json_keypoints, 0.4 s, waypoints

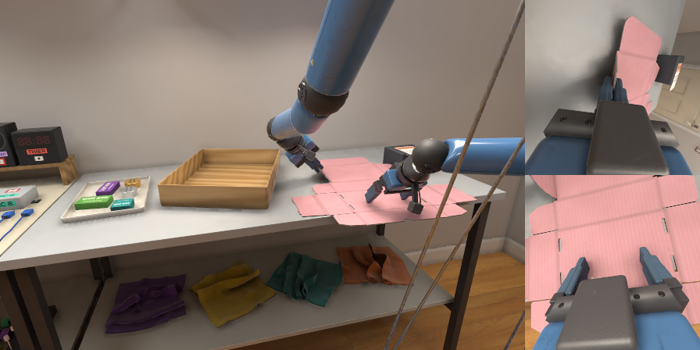R 419 -1 761, 69 -1 -72, -1 -100 0, 94. L 652 125 784, 29 -66 -69, -8 -74 67, 7. Base. Camera -321 458 1121, 93 -13 -34, -15 -99 -3
{"right": {"points": [335.4, -0.2, 847.4, 419.3, 55.6, 760.9, 417.7, -58.3, 760.8]}, "left": {"points": [617.6, 204.1, 866.7, 651.1, 114.8, 792.6, 653.3, 134.7, 774.5]}, "base": [0.0, 0.0, 0.000]}

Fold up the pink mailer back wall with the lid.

{"right": {"points": [336.6, -1.3, 836.7, 417.8, 55.2, 748.1, 416.6, -58.8, 747.6]}, "left": {"points": [597.6, 232.4, 890.2, 621.8, 126.1, 838.2, 632.7, 141.3, 819.1]}, "base": [0.0, 0.1, 0.000]}
